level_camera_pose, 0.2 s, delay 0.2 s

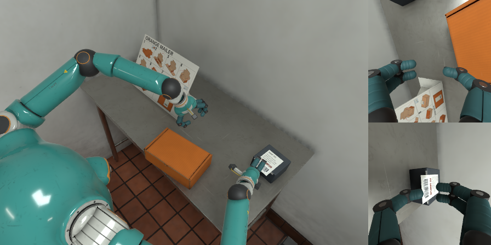R 305 861 540, 49 45 75, 36 -88 30, 22, tips 0 -20 129, 12 19 130, -12 19 130. L 61 762 708, 42 88 23, -77 47 -42, 47, tips 0 33 129, 12 -32 131, -12 -32 131. Base. Camera 972, 1 74 67, 100 -2 0
R576715385549545575536412530022t500500500i500500500m500500500 L515691427542588523423547458047t500500500i500500500m500500500 B500500500

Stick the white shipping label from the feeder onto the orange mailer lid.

R579724386549545575537411529022t500500499 L515691427542588523423547458048
